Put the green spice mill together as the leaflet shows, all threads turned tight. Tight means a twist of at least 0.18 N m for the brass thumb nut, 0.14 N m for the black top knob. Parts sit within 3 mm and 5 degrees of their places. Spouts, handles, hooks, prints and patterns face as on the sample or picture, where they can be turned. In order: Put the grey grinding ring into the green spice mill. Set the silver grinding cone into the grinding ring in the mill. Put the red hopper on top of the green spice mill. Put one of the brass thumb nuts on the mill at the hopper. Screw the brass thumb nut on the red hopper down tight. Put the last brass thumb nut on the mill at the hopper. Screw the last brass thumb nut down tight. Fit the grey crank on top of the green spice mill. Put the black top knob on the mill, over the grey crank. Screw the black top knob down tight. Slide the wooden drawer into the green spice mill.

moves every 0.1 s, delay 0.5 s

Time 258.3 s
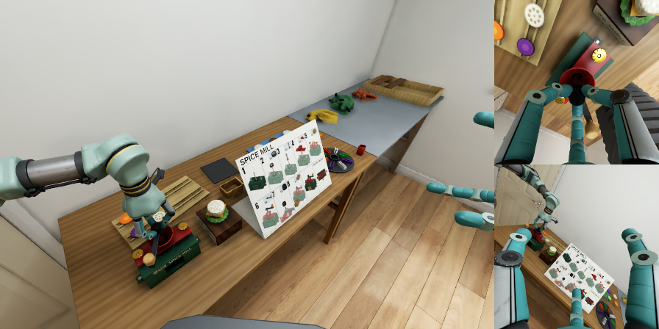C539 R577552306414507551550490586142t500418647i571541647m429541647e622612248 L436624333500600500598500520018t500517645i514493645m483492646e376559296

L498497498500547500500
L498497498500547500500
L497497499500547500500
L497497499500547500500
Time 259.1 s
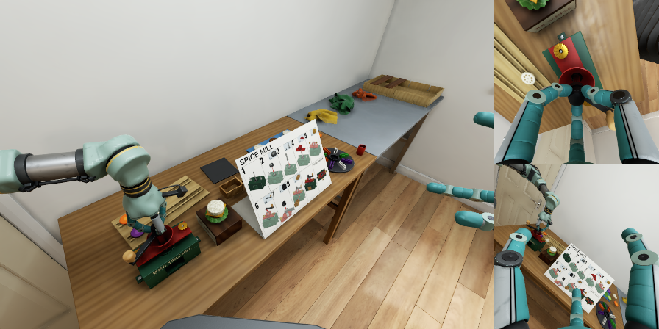C539 R577552306414507551550490586142t500418647i571541647m429541647e621612249 L436624333500600500560500420018t500516645i514492645m484491646e377553297

L497497500500544500500
L497497500500531500500
hold
hold
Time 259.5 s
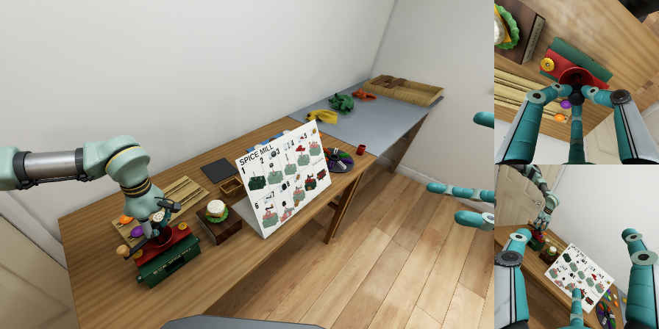C539 R577552306414507551550490586142t500418647i571541647m429541647e621612249 L436624333500600500515500401018t500516645i515492645m484491646e377552297

hold
hold
L499499499500500500500
hold
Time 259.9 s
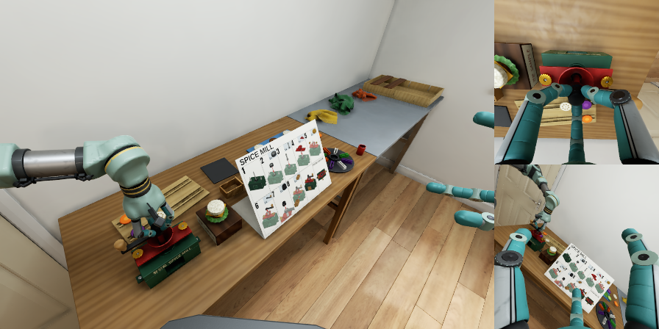C539 R577552306414507551550490586142t500418647i571541647m429541647e621612249 L436624333500600500468500405018t500516645i514492645m483491646e377549297

Li467516474m535520470
hold
L499499499500500500500
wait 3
L498498500500499500500t500481489i475512484m527515481
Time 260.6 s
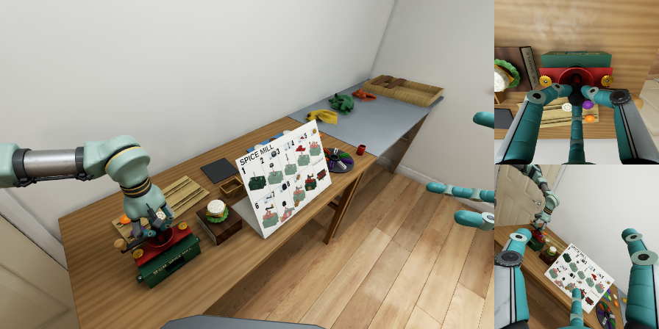C539 R577552306414507551550490586142t500418647i571541647m429541647e621612249 L437624333500600500466500406018t500516645i514492645m483491646e377549298

L498497501t500494498i492504497m509505496
L498496501t500501500i501500500m499500500
L498497501501499500500t500502500i501499500m498499500
Lt500502499i502498499m497498500
Lt500502499
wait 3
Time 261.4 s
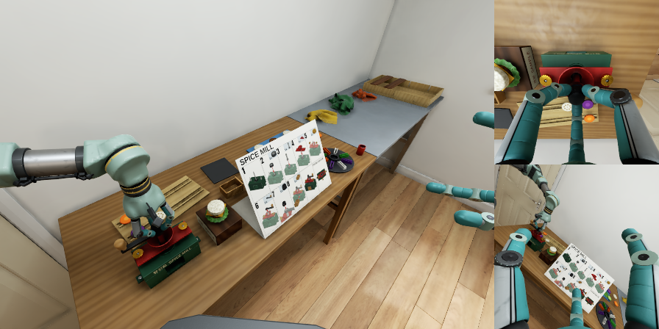C539 R577552306414507551550490586142t500418647i571541647m429541647e621612249 L436624333500600499467499406023t500519646i517491646m482490646e377549298

hold
L499499499500496500500
L499499499500478500500
L499499499500457500500
L500499499500442500500
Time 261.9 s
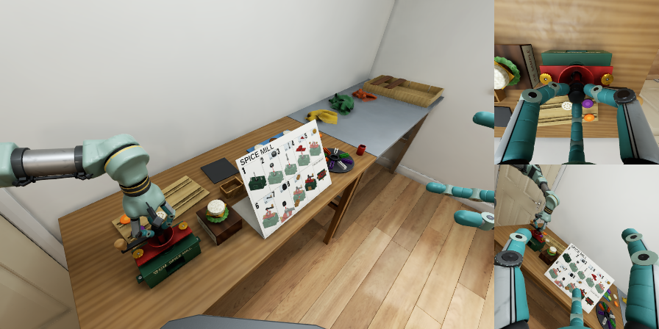C539 R577552306414507551550490586142t500418647i571541647m429541647e622612249 L436624333500600500468500405028t500521645i519490645m480489646e377549297

L500499498500436500500
L500499498500435500500
L499499499500435500500t500499500
L499498499500435500500
L499499499500435500500
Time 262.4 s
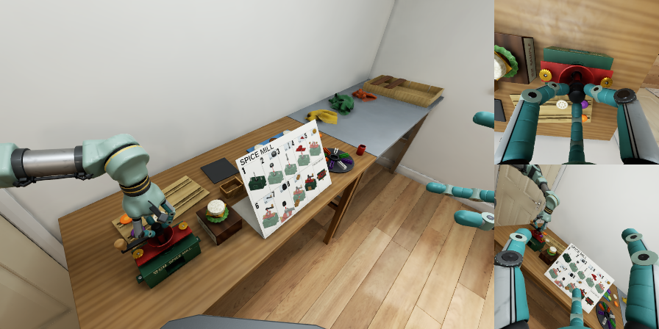C539 R577552306414507551550490586142t500418647i571541647m429541647e622612249 L436624334500600500497500400028t500522645i518490645m480489646e377551297

L500499499500435500500
L500499499501435500500
L499499499501435500500
L499499498500435500500
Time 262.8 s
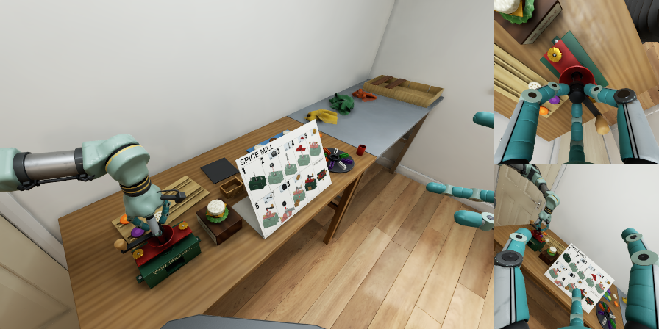C539 R577552306414507551550490586142t500418647i571541647m429541647e622612249 L436624333500600500568500426028t500521645i518489645m480489646e377555297

L499499499500435500500
L500499499500435500500
L500499499500435500500
L500499499500435500500
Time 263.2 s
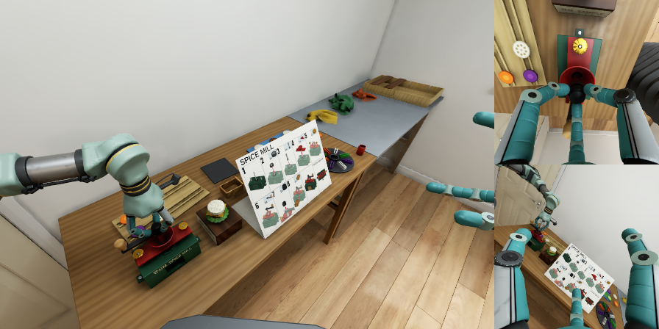C539 R577552306414507551550490586142t500418647i571541647m429541647e622612249 L436624334500600500600500495028t500521645i518489645m480489646e376558296

L500499499500435500500t500501500i502499501
L499499499500439501500t500502501m499499500
L500499499500457500500t500503501i503498501
L500499498500477500500t500503501
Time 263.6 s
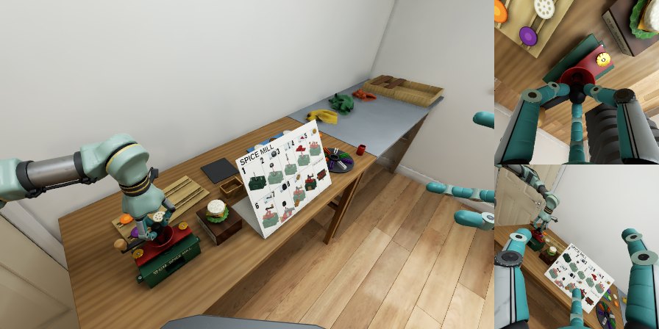C539 R577552306414507551550490586142t500418647i571541647m429541647e622612249 L436624334500600500575500566028t500521645i518489645m480489646e376563296

hold
hold
hold
L499499499500501500500t500497500i497502500m503501500
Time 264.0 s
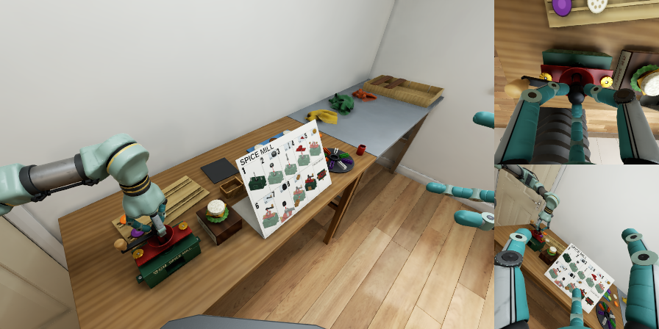C539 R577552306414507551550490586142t500418647i571541647m429541647e622612249 L436624333500600500517500599029t500522645i519489646m479489646e377566296

L499498499500502500500t500496500m504502500
L499498499500503500500t500496500i496502500
L500499499500505500500t500496500i496502500m503502500
L500499499500518500500t500496500i496502500m499500500
L500499499500533500500t500496500i496502500m499500500
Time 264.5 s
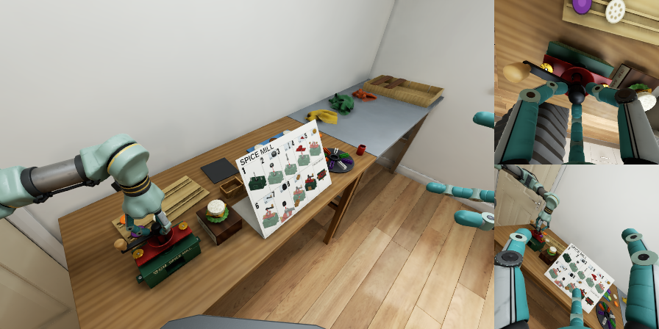C539 R577552306414507551550490586142t500418647i571541647m429541647e622612249 L436624333500600500497500600033t500524646i521488646m479488646e377567296

L499499499500545500500t500495498i494504497m508504497
L500499499500549500500t500486493i482512489m520511490
L500499499500549500500t500481489i478516484m524514485
L500498499500549500500t500479488i476517482m526514483
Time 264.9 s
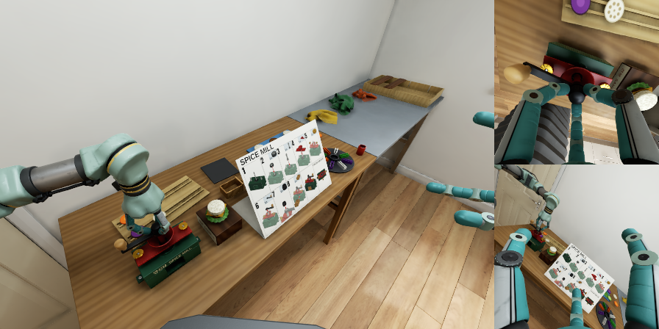C539 R577552306414507551550490586142t500418647i571541647m429541647e622612249 L436624333500600500501500600025t500520646i517490646m482490647e377566296

L500498498500550499500
L500497498500550499500i477516483
L500497498500550499500
L500497498500549500500t500479488i475516482m527515482
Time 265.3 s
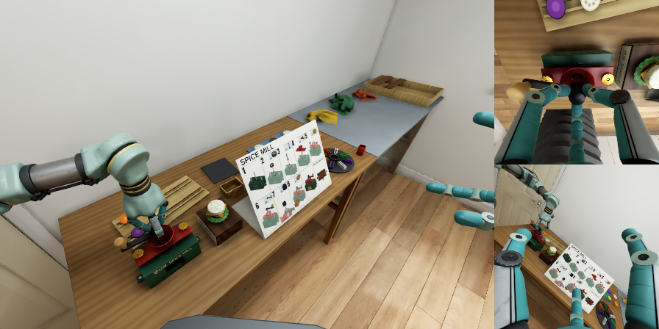C539 R577552306414507551550490586142t500418647i571541647m429541647e622612249 L436624333500600499550501587020t500518646i514490646m483491646e377563296

L500497498500549500500t500476485i472518478m530517478
L499497498500549500500t500473483i469520474m533519474
L499497498500550500500t500472481i468520472m534519472
L499497498500550500500t500472482
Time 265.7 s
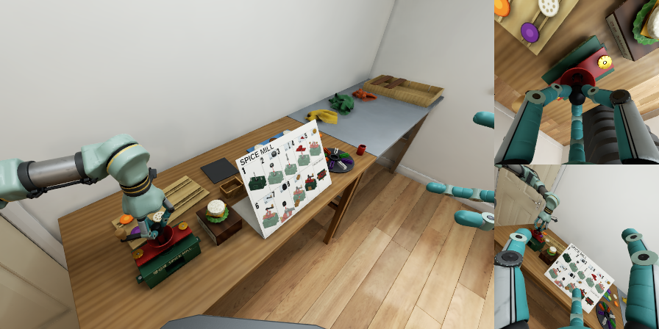C539 R577552306414507551550490586142t500418647i571541647m429541647e622612249 L436624333500600500586500550019t500517646i514491645m483491646e376561296

L499497498500550500500i468520473
L498497498500549500500
L498497498500549500500
L498497498500549500500
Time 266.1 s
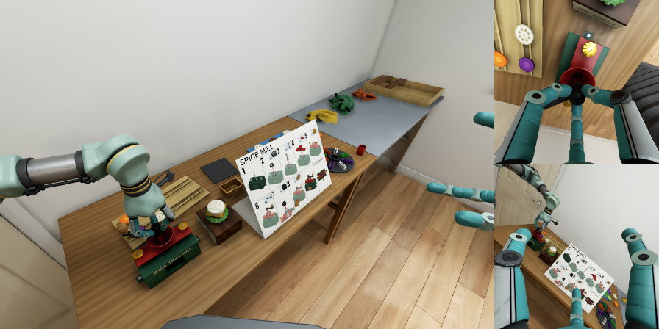C539 R577552306414507551550490586142t500418647i571541647m429541647e622612249 L436624333500600500599500487019t500517646i514492645m484491645e376557296

L498497499500549500500
L498497499500550500500
L497497499500550500500
L497497499500550500500
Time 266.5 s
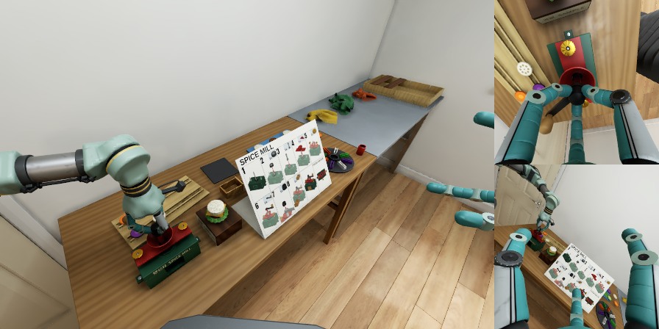C539 R577552306414507551550490586142t500418647i571541647m429541647e621612249 L436624333500600500575500433019t500517645i514492645m484491645e377554297

L497497499500549500500
L497497500500547500500
L498499499500487500500i472523474m537516472
hold
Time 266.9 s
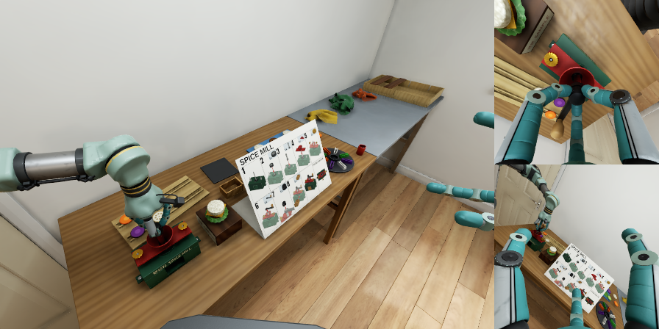C539 R577552306414507551550490586142t500418647i571541647m429541647e621612249 L436624333500600500525500403019t500517645i514491645m483492645e377552297

Li476526475m540513472
hold
Li471522473m536518472
hold
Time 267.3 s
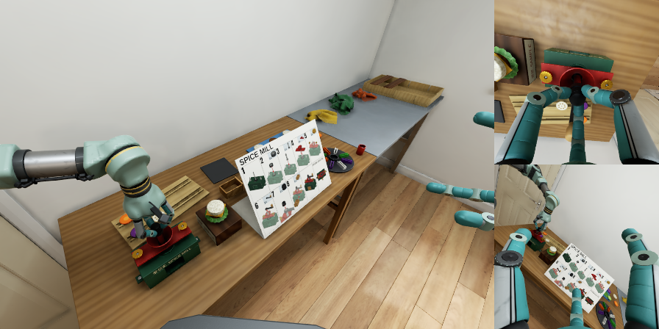C539 R577552306414507551550490586142t500418647i571541647m429541647e621612249 L437624333500600499469499405019t500517645i509488644m480495645e377550298

L499499499500500500500i469519474m535519473
hold
hold
hold
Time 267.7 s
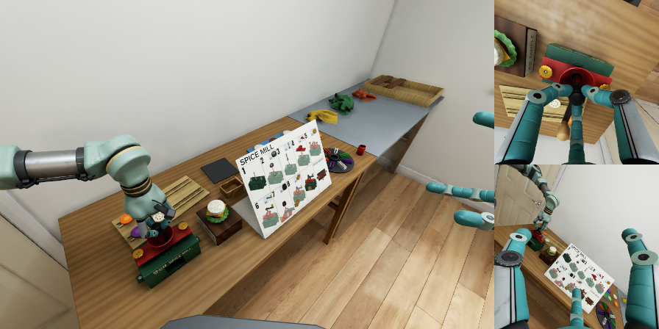C539 R577552306414507551550490586142t500418647i571541647m429541647e622612249 L437624333500600500499500400018t500517645i514494645m484491645e377551297

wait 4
Lt500480489i476514484m526514483
L499499499500499500500t500494497i492504496m508505496
Lt500501500i501500500m499500500
L499499499t500502500i502499500m499499500
Lt500503500i502499500m498498500
Lt500503500i502499500m498498500
Lm498499500
Lm499500500
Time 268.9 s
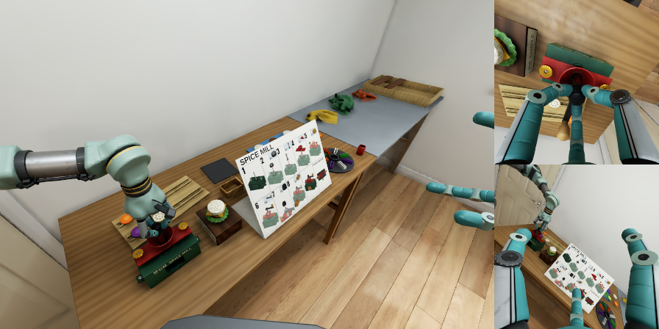C539 R577552306414507551550490586142t500418647i571541647m429541647e621612249 L437624333500600500500500400020t500518646i515493646m483491646e377551298

Lt500501500i502498500
Lt500502500i503497500m499499500
L499497499501500500500i503497501
L498496499501496500500t500502501m499499501
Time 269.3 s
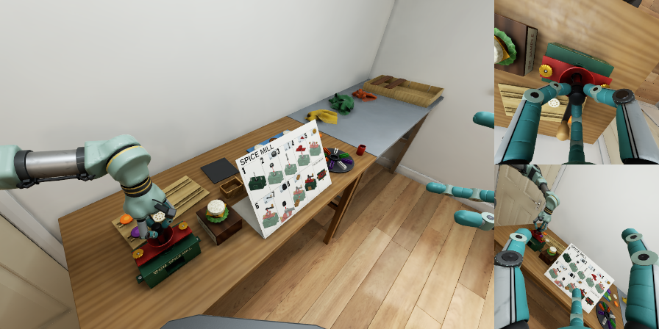C539 R577552306414507551550490586142t500418647i571541647m429541647e622612249 L437624333500600499501499400027t500522646i518491646m480489646e378551298

L498496499501480500500
L498498499501462500500i501499500
L499499499500448500500
L499499499500443499500
L500499499500441499500
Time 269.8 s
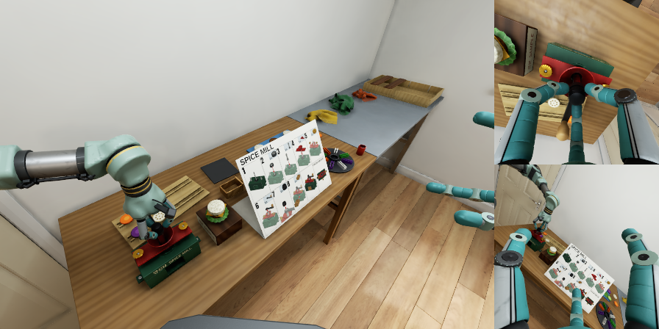C539 R577552306414507551550490586142t500418647i571541647m429541647e622612249 L437624333500600500501500400032t500524646i521489646m479488646e377551297

L499499498500444500500
L500499498500461500500
L499499499500480500500
hold
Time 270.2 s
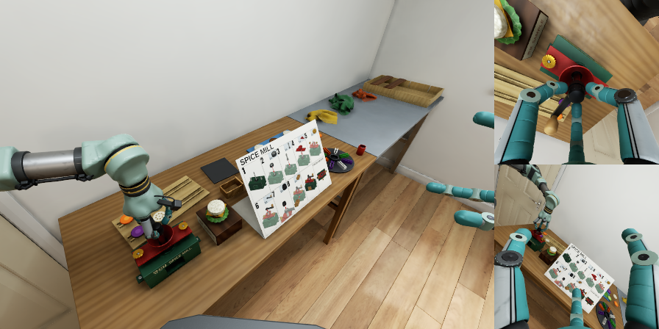C539 R577552306414507551550490586142t500418647i571541647m429541647e622612249 L436623333500600500543500410034t500525647i522488646m478488647e377553297

hold
hold
L500499498500501500500t500495500i497502500m504502500
L500499498501502500500i496502500m505503500
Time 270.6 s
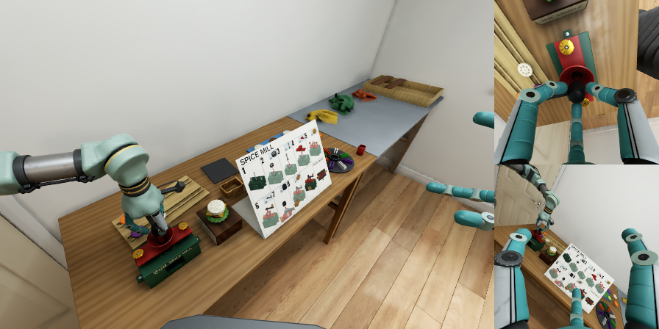C539 R577552306414507551550490586142t500418647i571541647m429541647e622612249 L436623333500600500586500449034t500525647i522488646m478488647e376556296

Lt500495500i496502500
L500499499500504500500t500495500i496502500m505503500
L499499499500510500500t500499500i496502500m505503500
L499499500500518500500t500498499i499500499m502501499
L499499499500523500500t500487494i485509492m516509491
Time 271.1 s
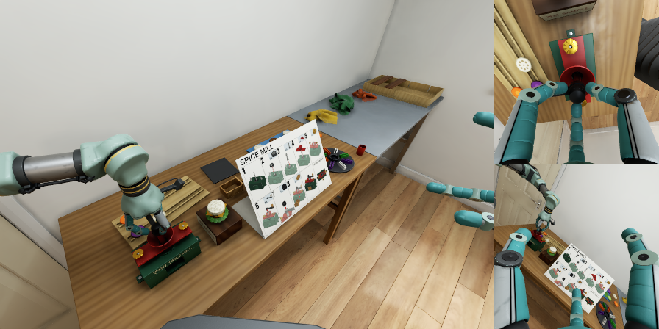C539 R577552306414507551550490586142t500418647i571541647m429541647e622612249 L436624333500600500587500451030t500522647i521488646m480489647e376556296

L500499499500525500500t500475486i473517481m528516479
L500498499500525500500t500468479i466522471m536520469
L499498499500525500500t500469480i468523472m536518470
L499497498500525500500i471525474
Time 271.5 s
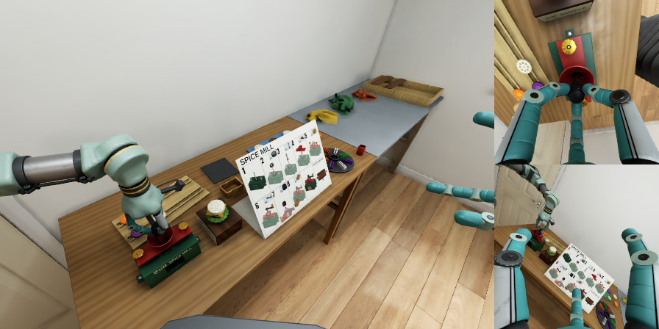C539 R577552306414507551550490586142t500418647i571541647m429541647e622612249 L436623333500600501583500444023t500520647i517490647m483491648e376555296

L498497498501524500500t500470481i474527475m538515470
L498497498501520500500i476528475m539514470
L498497499501514500500i476530474m539513470
L500497499500510500500i476532473m536510472
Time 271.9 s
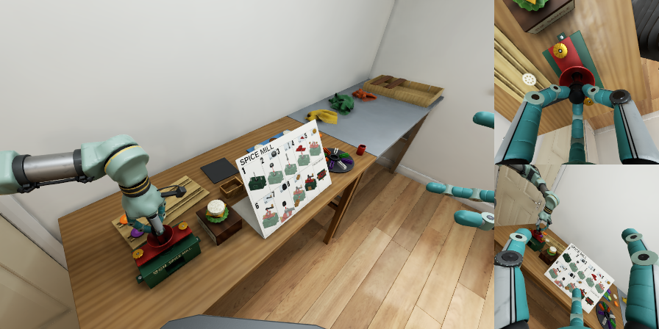C539 R577552306414507551550490586142t500418647i571541647m429541647e621612249 L436624333500600500563500423019t500518646i511487645m483494646e376554296

L501497499500509501500
L501496499500509501500i477534473m536508474
L501496499500510501500t499470481i477535472m536507474
L501496499500514500500i477536472m537506474
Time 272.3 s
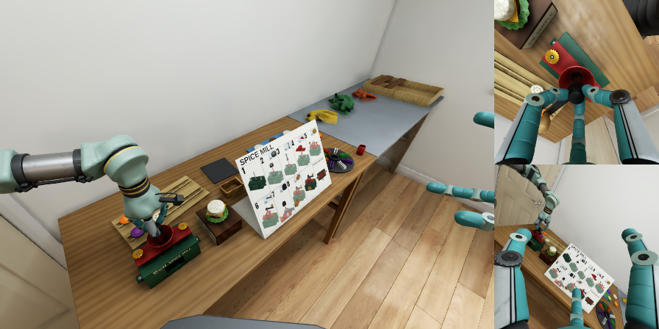C539 R577552306414507551550490586142t500418647i571541647m429541647e622612249 L436624333500600501541500409018t500517646i510485645m485498645e376553296

L501497499500519500500t499470481i477536472m537505474
L500497499500518500500t499470480i478537471m538503473
L500496499501515500500
L500498499500496500500t499470481i479539471m538500475
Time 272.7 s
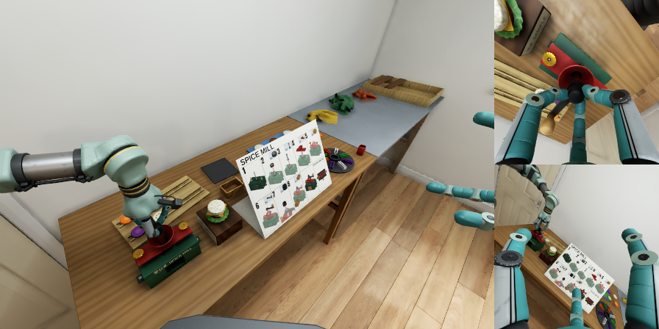C539 R577552306414507551550490586142t500418647i571541647m429541647e622612249 L436624333500600500533500405018t500517646i510485645m485499645e377553296

Lt499471482m538499475
Lt498471481i480541470m539498475
Lt498470480
L501498499t498470480i479542469m538498475
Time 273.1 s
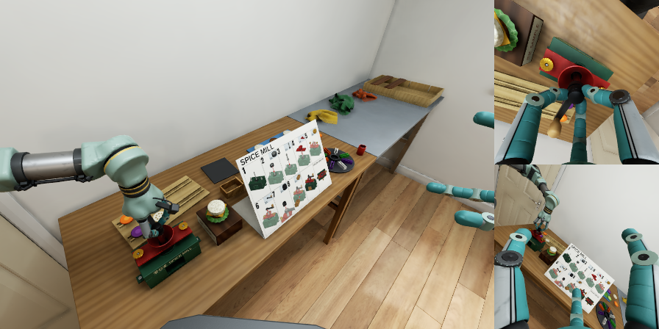C539 R577552306414507551550490586142t500418647i571541647m429541647e622612249 L436624333500600500513500401018t500517646i510485645m485500645e377552297

Lt499481490i480529480m526504485
Lt500497499i497505499m505500499
L501498499500500500500t500501500i501499500m499499500
Lt500502500i503499500m499498500
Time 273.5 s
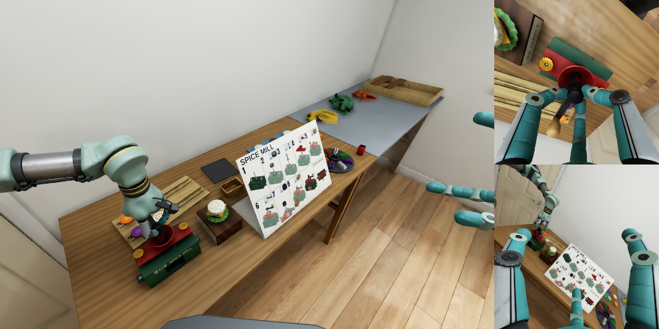C539 R577552306414507551550490586142t500418647i571541647m429541647e622612249 L436624333501600500519500402017t500516645i511485645m485499645e377552297

Lt500503499i504499500m498497499
Lt500504499i505500500m496494499
Lt500505500i507502501m495492500
Li506503501m495492501
Lt500502501i504503501m499493502
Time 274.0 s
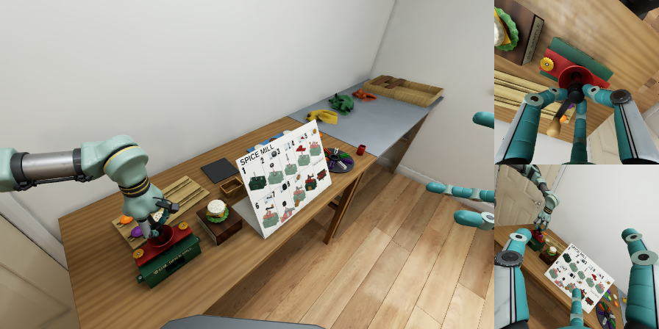C539 R577552306414507551550490586142t500418647i571541647m429541647e622612249 L436624333501600500519500402022t500519646i512483645m482499646e377552297

Li502502501m501496501
hold
Li501501500
hold
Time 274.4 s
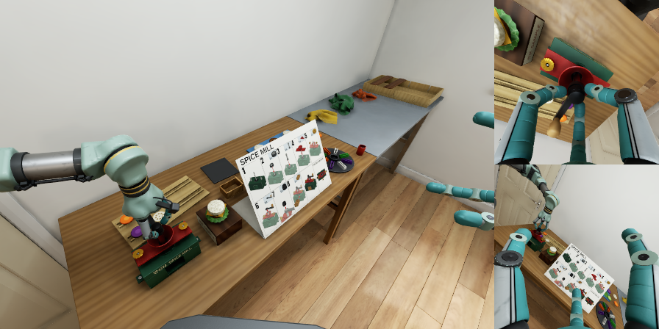C539 R577552306414507551550490586142t500418647i571541647m429541647e622612249 L436624333501600500519500402032t500524646i519485646m478492645e377552297

L499500498
hold
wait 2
L500497500500481501500t500503500i503499500m498498500
L500496501500462501500t500511500i510495500m490494500
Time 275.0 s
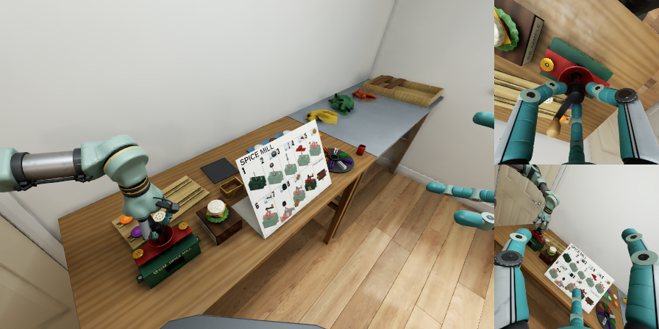C539 R577552306414507551550490586142t500418647i571541647m429541647e622612249 L436624333501600500519500402034t500525646i521487647m478488646e377552297

L500496501500447501500t500513500i511494500m489494500
L500498500500444500500
L500499499500443500500
L499499498501443500500t500501500
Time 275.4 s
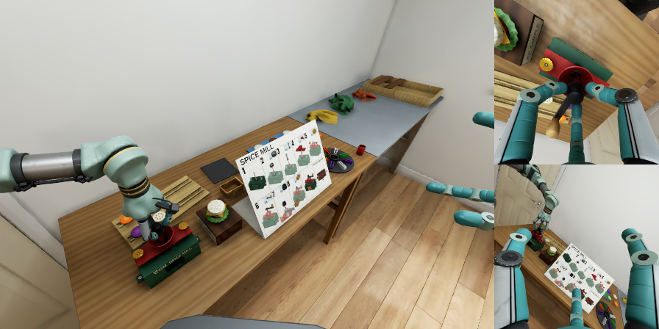C539 R577552306414507551550490586142t500418647i571541647m429541647e622612249 L436624333500600500523500403035t500525646i522487647m478487646e376552297

L499499498501443500500
L499499498501444500500
L500499499500444500500
L500499499500443500500
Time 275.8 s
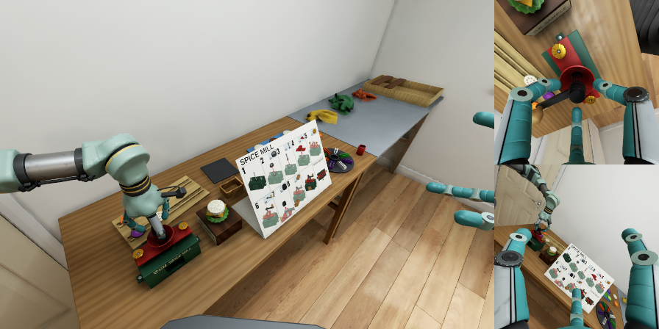C539 R577552306414507551550490586142t500418647i571541647m429541647e622612249 L436623333500600500577500436059t500538646i532482647m468482646e377555297

L500499500500443500500
L500499499501443500500
L499499499501444500500
L500499498501447500500
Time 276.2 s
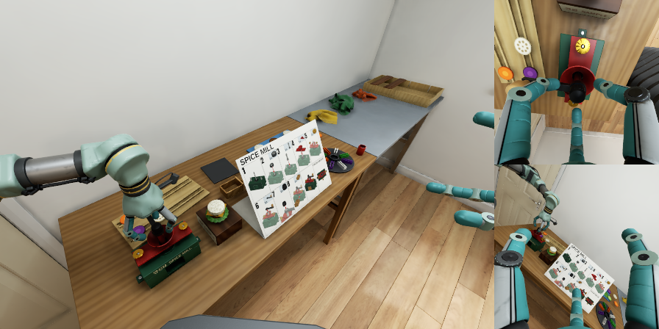C539 R577552306414507551550490586142t500418647i571541647m429541647e622612249 L436623333499600500600501498060t500538646i533481647m467481646e376559296

L499500499500462500500
L500502499
L500505499500494500500
L500508499
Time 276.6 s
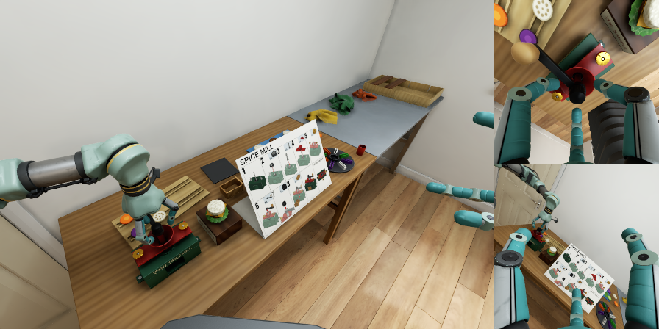C539 R577552306414507551550490586142t500418647i571541647m429541647e622612249 L436623333499600500579500561060t500538646i533481647m467481646e376562296

L500510499
L499510499500503500500
L499506499500518500500
L499502499500535500500
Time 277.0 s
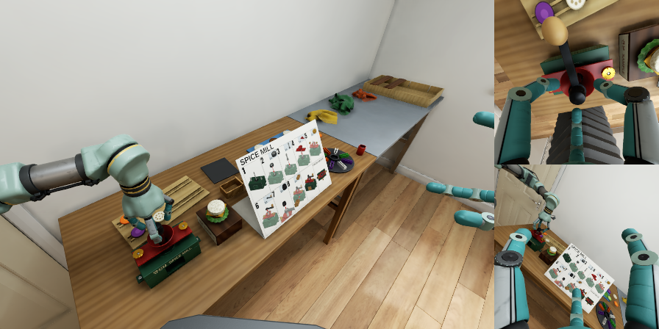C539 R577552306414507551550490586142t500418647i571541647m429541647e622612249 L436624333499600500554500584060t500538646i533481647m467481646e377565296

L500499499500548500500
L500499499500552500500
L500499498500552500500
L500499499500553500500
